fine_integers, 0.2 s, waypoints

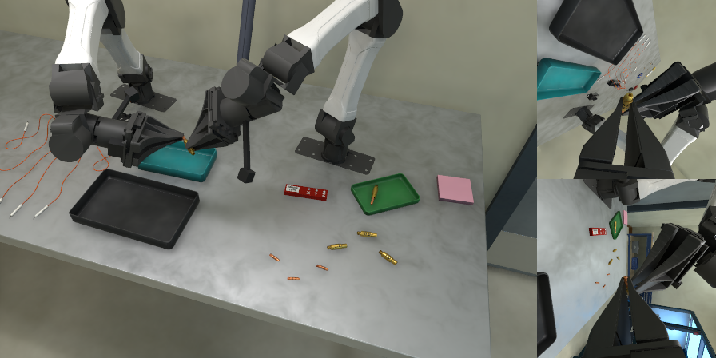R 337 35 189, -37 89 -27, -24 19 95, 5. L 351 80 189, 21 -84 -50, 53 -33 78, 11. Camera 861 480 763, -62 -29 -73, -42 91 0
33683,3487,18896,6340,-23069,-17968,470,35133,8034,18910,19738,7141,-1253,1068

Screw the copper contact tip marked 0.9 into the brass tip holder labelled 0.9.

33699,3496,18876,6405,-23072,-18000,1830,35267,8209,18904,19722,7202,-1205,595
